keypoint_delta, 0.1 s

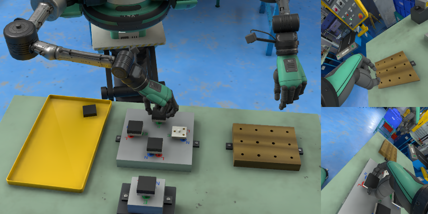R -1 928 984, -1 100 3, 100 1 -8, 41, tips 15 17 124, 23 73 125, 5 73 125, -10 43 56, -22 41 51. L 346 833 929, 1 100 1, -13 -1 99, 13, tips 15 -27 124, 15 -67 126, 7 -44 74, -10 -40 66, -21 -39 60. Base. Camera 997, 0 68 74, 100 0 0

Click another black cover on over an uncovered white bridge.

R499499500496500501505500500t500499500i500502500m500501500r500500500l501500501 L499499501500500504502500495t500500500i500500500m500500499r500500500l500500500 B500500500
